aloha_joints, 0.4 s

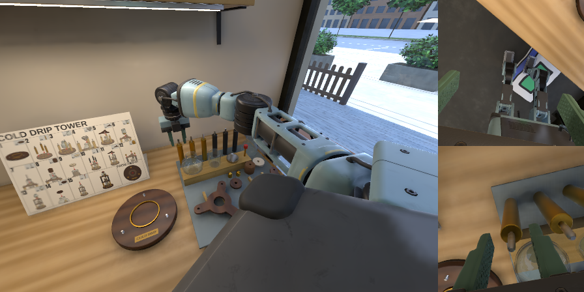R joints 112 37 -87 53 -92 90 -136, 643 -374 151, 0 0 -100, -47 -89 0, 41. L joints 132 38 -63 119 125 -114 93, 329 160 404, 0 0 -100, 0 -100 0, 110. Torso joints 433. Base. Head -50 38. Camera 155 -66 556, 51 -60 -62, -77 -64 0
[2.310, 0.656, -1.092, 2.074, 2.175, -1.993, 1.617, 1.00, 1.951, 0.648, -1.525, 0.927, -1.612, 1.577, -2.379, 0.37, 0.433, 0.000, 0.000, 0.000, -0.874, 0.663]

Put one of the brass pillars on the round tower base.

[2.310, 0.656, -1.092, 2.074, 2.175, -1.993, 1.617, 1.00, 1.889, 0.640, -1.531, 0.910, -1.627, 1.508, -2.387, 0.37, 0.433, 0.000, 0.000, 0.000, -0.874, 0.661]
